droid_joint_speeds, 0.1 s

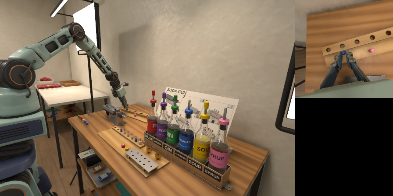R joints -31 52 -11 88 7 14 10, 660 244 69, 44 8 -90, 17 -99 0, 14. Torso joints 446. Base. Camera 63 -734 422, 63 74 -24, 77 -64 1

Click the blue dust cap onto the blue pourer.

[0.31, -0.33, 0.02, 0.32, -0.03, 0.01, -0.15, 1.00, 0.000, 0.000, 0.000, 0.00]
